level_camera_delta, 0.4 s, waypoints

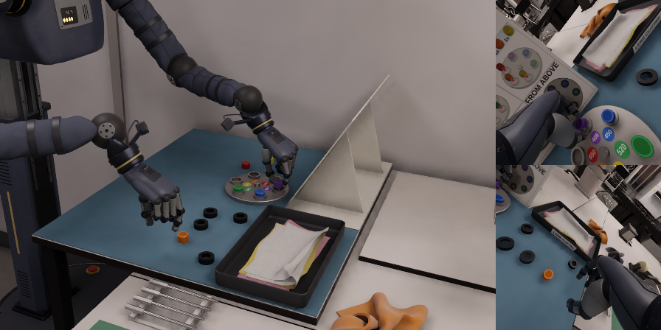R -168 596 1015, 0 100 0, 94 0 -35, 27, tips 15 18 124, 15 76 126, 6 44 74, -10 41 66, -22 39 60. L 89 629 1290, 5 100 7, -76 0 65, 10, tips 15 -29 124, 15 -64 125, 7 -45 62, -10 -42 56, -22 -41 51. Base. Camera 670, 1 41 91, 100 -2 0

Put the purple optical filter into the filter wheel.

R501500499500500500501t500499500i500501500m500500500r500500499l500499499 L500506500500500500490t500490497i501509498m500500501r500500500l500500500 B500500500
